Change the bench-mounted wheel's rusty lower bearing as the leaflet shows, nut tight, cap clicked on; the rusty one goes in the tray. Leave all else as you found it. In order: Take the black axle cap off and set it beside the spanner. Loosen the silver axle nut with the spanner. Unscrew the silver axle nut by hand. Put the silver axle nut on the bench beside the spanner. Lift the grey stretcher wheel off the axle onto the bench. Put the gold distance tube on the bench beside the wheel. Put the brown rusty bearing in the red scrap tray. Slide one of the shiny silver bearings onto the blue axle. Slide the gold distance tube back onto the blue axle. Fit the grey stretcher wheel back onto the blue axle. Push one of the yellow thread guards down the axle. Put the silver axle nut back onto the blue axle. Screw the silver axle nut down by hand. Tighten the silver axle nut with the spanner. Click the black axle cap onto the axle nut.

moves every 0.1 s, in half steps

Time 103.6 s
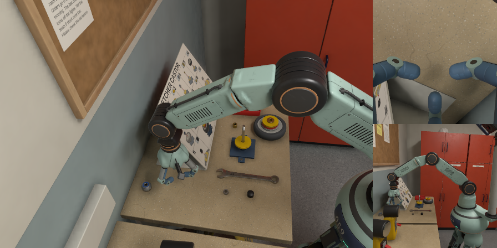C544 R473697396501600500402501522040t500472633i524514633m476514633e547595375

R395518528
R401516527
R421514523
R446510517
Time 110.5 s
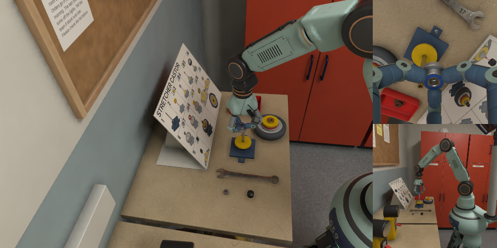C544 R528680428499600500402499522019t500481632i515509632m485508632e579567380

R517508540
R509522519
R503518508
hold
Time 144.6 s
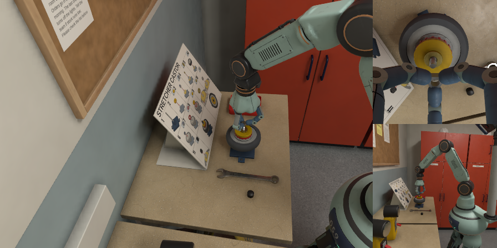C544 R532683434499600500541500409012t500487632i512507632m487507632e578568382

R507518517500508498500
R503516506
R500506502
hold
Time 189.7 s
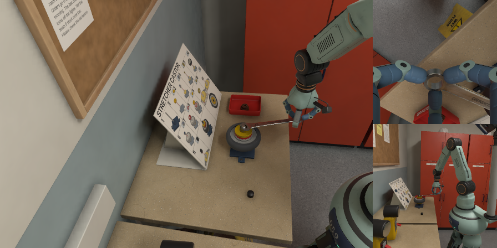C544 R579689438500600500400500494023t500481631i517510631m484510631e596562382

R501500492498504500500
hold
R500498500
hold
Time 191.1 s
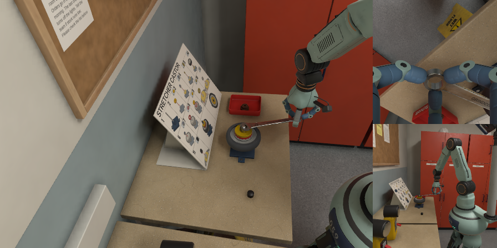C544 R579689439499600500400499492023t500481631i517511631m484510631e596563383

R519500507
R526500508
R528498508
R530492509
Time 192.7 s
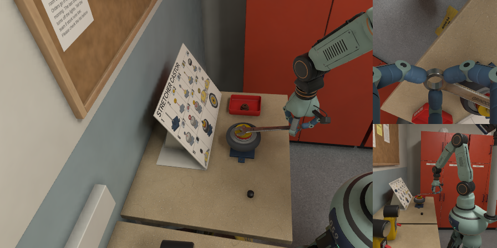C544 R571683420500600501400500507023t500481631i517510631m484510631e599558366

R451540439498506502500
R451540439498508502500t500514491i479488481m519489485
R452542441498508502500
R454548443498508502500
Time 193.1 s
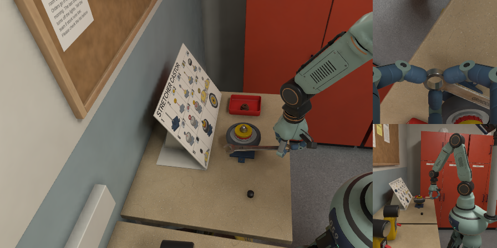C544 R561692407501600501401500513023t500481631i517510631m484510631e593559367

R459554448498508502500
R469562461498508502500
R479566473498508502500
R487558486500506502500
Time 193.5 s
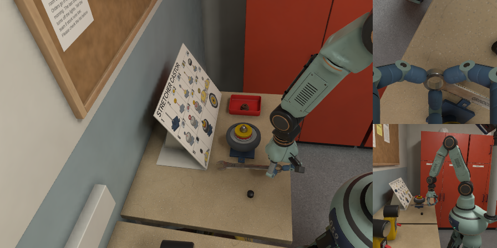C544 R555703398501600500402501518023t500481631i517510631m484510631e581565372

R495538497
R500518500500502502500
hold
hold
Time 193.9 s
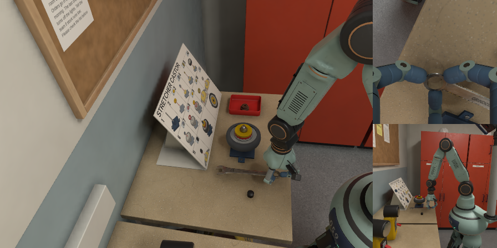C544 R554711397500600501402500521023t500481631i517510631m484510631e576567375

hold
R500510500
R500522500
R500526500500502502500
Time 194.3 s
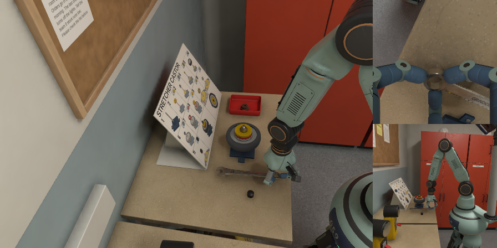C544 R554713397500600501402500521023t500481631i517510631m484510631e574569377

R500526500
R500522500
R500516500500500500500t500511493i483490486m515491489
Rt500504498i494496496m506497497
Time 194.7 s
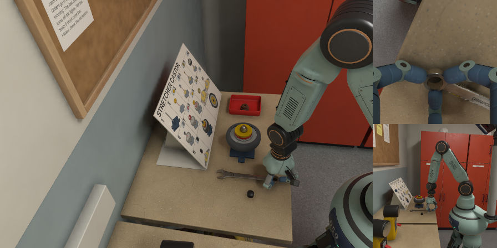C544 R554718398500600501402500522023t500480631i517510631m484510631e570572380

Rt500499500i501500500m499500500
Rt500497500i503502500m497502500
Rt500495500i504503500m496503500
Rt500493501i506504501m493504501
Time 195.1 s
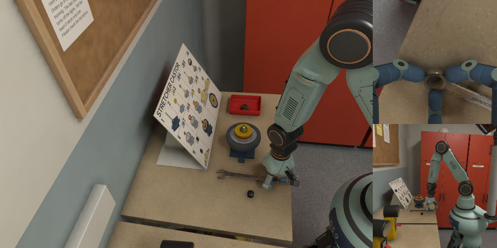C544 R554718398500600501402500522027t500478631i519511631m482511631e570572380

Ri505503501
Ri503501501m496502501
hold
hold
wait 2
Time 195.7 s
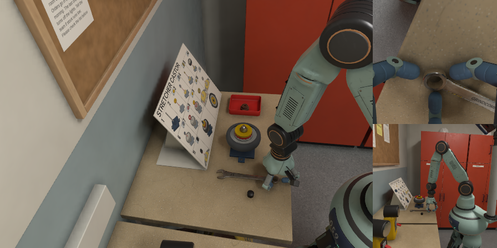C544 R554718398500600501402500522040t500472632i524514632m476514632e570572380

R500482500
R498462498500498500500t500501500
R489444494500494500500t500506498i495497497m505496497
R476434488500488500500t500501500i500499500m500499500
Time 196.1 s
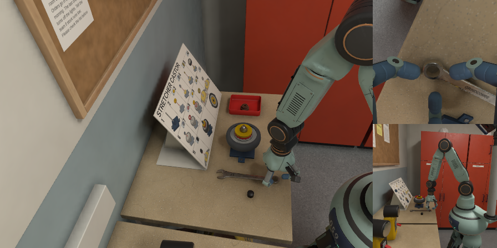C544 R553711397500600501402499520038t500473632i523514632m477514632e576567375

R455446475500486500500t500507497i492495496m508495496
R437468466500486500500t500499501i500500501m500500501
R427486462498488498500t500505498i493496497m507496497
R426496460498488500500t500497502i504502503m497502503
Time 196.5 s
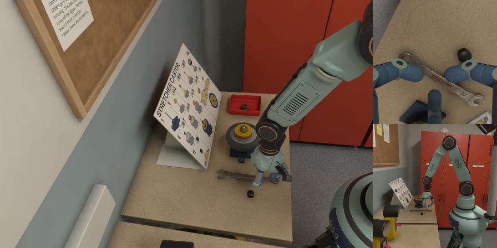C544 R540702390500600501400500509029t500476631i519511630m481511630e578565367

R442500467498490500500
R462500478i505503503
R482502489500498502500
Rm499501500
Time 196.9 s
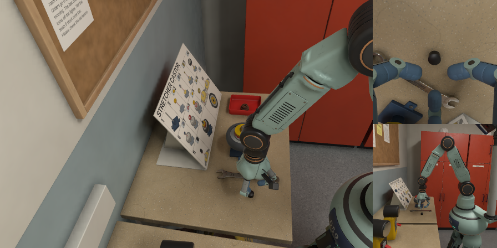C544 R531702385500600501400500505035t500474633i522513633m478512633e574567365

R500500500
hold
R500502502
R502520502
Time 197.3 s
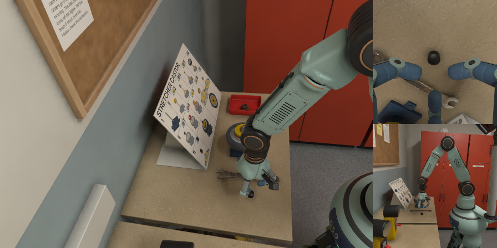C544 R531703385499600501400499504036t500474633i523513633m478513633e574567366

R502540502
R502556500
R502564500
R500550500
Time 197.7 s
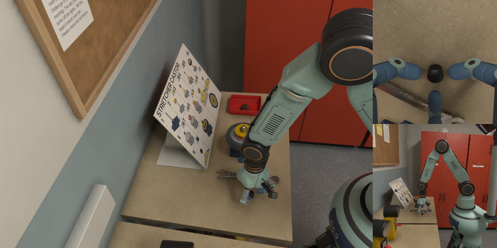C544 R532715385500600501400500505036t500474633i523513633m478513633e564573369

R500528500500500500500
R500512500
hold
hold
Rt500506500i495498500m504497500
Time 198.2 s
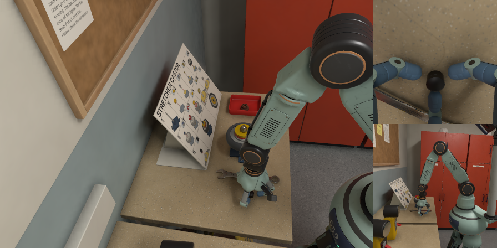C544 R532718385500600501400500505036t500474633i523513633m478513633e561575370

hold
Ri495497500m504497500
Rt500503500i496497500m505498500
Rt500503500i496497500m505498500
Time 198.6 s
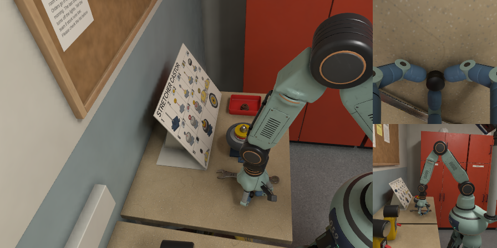C544 R532718385500600501400500505025t500480633i518511633m482510633e561575370

Ri495497500m505498500
Rt500504500i495497500m505497500
Rt500504500i500500499m500500499
Rt500502498i495498496m505497496
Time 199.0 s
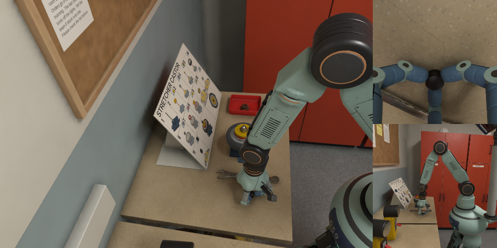C544 R532718385500600501400500505018t500483633i515508634m485509634e561575370

Rt500505495i490495492m510495492
Rt500508493i486492490m514492490
Rt500508495m512493492
Rt500507496i488493492
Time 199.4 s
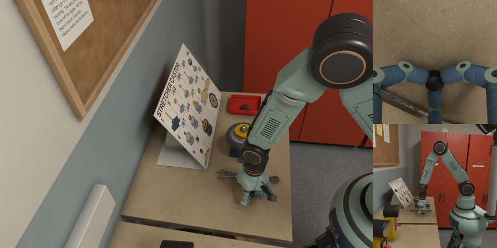C544 R532718385500600501400500505016t500484631i514508632m486508631e561575370

hold
hold
R500484500
R501466504
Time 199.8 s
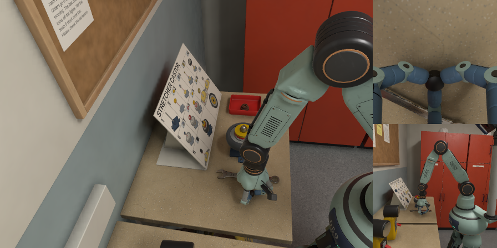C544 R532715385500600501400500504016t500483631i514508632m486508632e562574370

R501446516
R501434530
R501436553
R500446575
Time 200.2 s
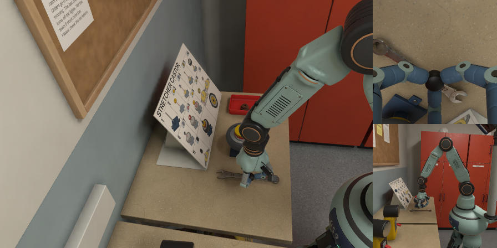C544 R532703392499600501400499505016t500483631i514508632m486508632e573568369

R500452585
R501452591
R503454591
R503456589
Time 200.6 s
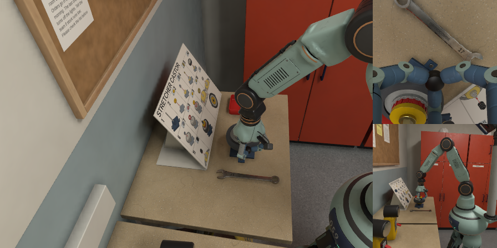C544 R532692414499600500400499504016t500483631i514508632m486508632e578567374

R501454589
R500456587
R500464573
R501478557
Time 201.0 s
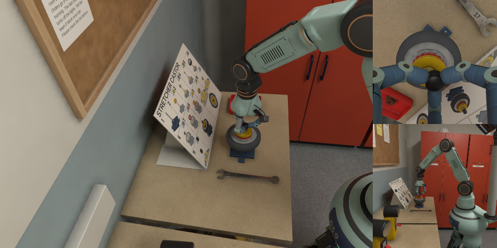C544 R532683431499600500400499505016t500483631i514508632m486508632e579568380

R502500536
R501518518
R499516506
R498506500
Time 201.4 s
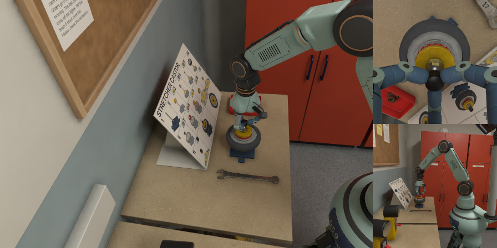C544 R532685435500600500400500505016t500483631i514508632m486508632e578569384

hold
Rm512495493
hold
R500504500
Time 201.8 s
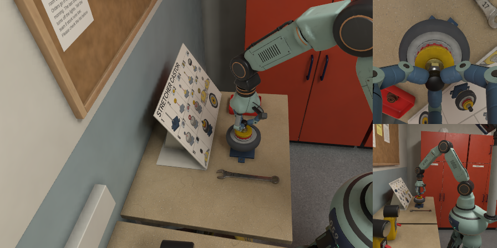C544 R532685435499600500400499505016t500483631i514507632m486508632e578569384

R500510500
R500512500
R500510500
R500510500
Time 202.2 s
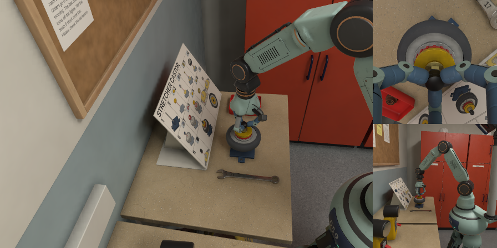C544 R532688435500600500400500505016t500483631i514507632m486508632e577570384

R500510500
R500510500
R502510500
R500500500
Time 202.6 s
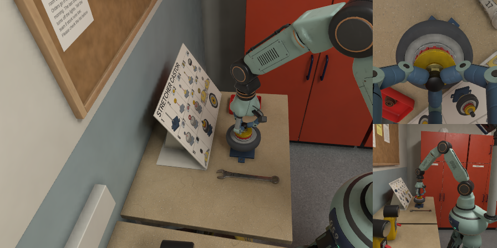C544 R532689435499600501400499505016t500484631i514507632m486508632e576571385

hold
hold
hold
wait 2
R502506500t500509495i485493490m514492490
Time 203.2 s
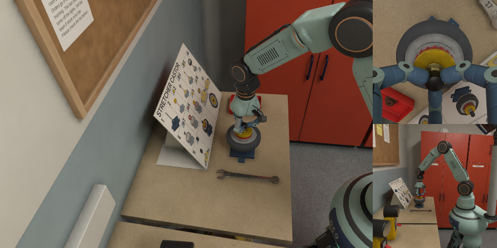C544 R532689435499600500400499505016t500484631i514507632m486508632e576571385

R502512500t500512492i480490485m518490485
R500516500t500513492m519489485
R500520500i480490484
R502522500t500513492i480489485m519489485
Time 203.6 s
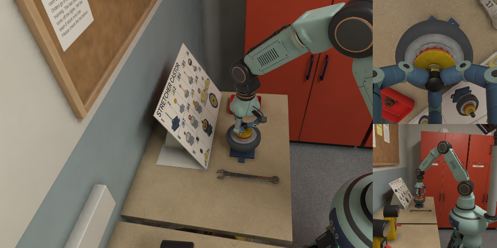C544 R532689435499600501400499505016t500484631i514508631m486508631e576571385

R502526500
hold
hold
hold
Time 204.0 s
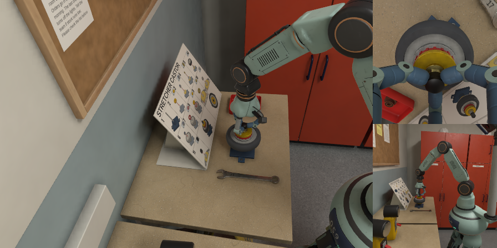C544 R532690435499600501400499505016t500484630i515508631m486509630e576571385

R500516498
R500508498
R502502498
R502498500
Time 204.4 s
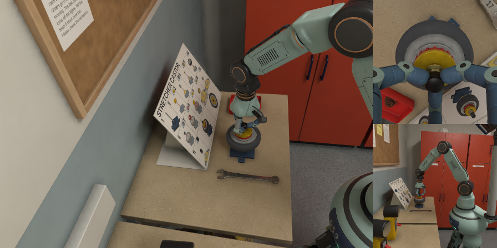C544 R532689435499600501400499505016t500484630i514508632m486508631e576571385

R500496500
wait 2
Rt500510494i484491488m515491489
Rt500504498i494497497m506497497
R502482500t500499500i501500500m499500500
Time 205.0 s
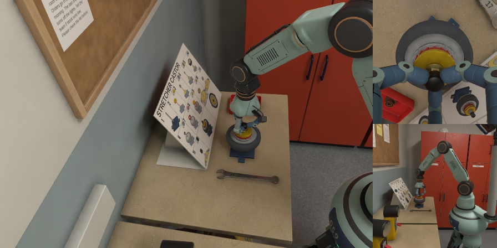C544 R532689435499600500400499505016t500484631i514508632m486508632e576571385

R502464500t500497500i503502500m497502500
R504440497t500495499i504502499m496502499
R512430496t500486502i512508500m488507500
R522430496
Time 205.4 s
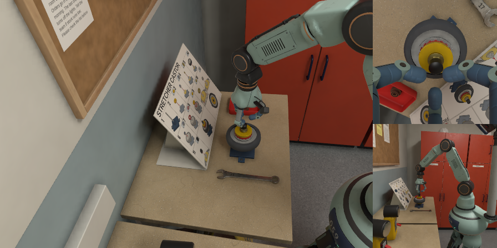C544 R533677434499600501400499504027t500478631i519510632m482511632e581567380

R530436495m491505501
R529450493t500497500
R521464494
R512482498
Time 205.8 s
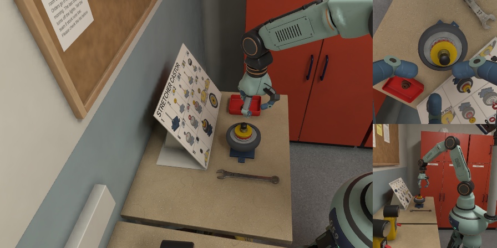C544 R539666433499600501400499504046t500469633i527516632m473516633e588562374

hold
hold
Rt500499500
hold
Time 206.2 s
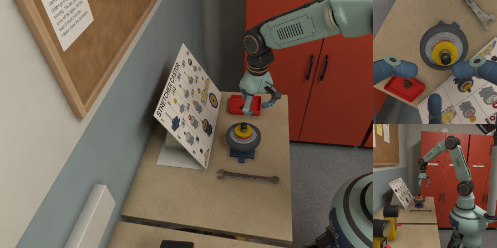C544 R539665433499600500400499505046t500469633i527516633m473516633e589562374

hold
hold
hold
hold
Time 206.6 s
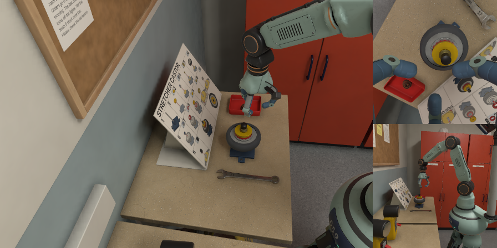C544 R539665433499600500400499504047t500468633i527516633m473516633e588562374

hold
